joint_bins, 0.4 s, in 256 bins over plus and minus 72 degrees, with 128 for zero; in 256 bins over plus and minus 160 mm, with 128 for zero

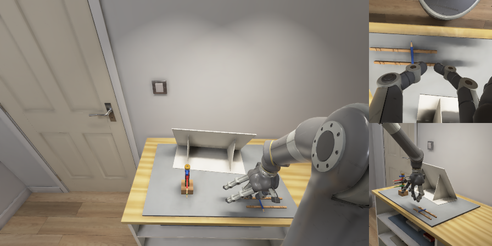R joints 7 10 -6 130 -10 47 -125, 441 -83 898, 0 1 -100, -14 99 1, 13, tips 0 -19 176, 30 125 157, 0 17 178, -30 125 157. Torso joints 689. Base. Camera 26 170 1574, 80 12 -59, 15 -99 0

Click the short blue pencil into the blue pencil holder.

137 139 126 123 133 122 117 21 128 128 128 128 128 128 128 128 128 128 128 128 128 128 128 128
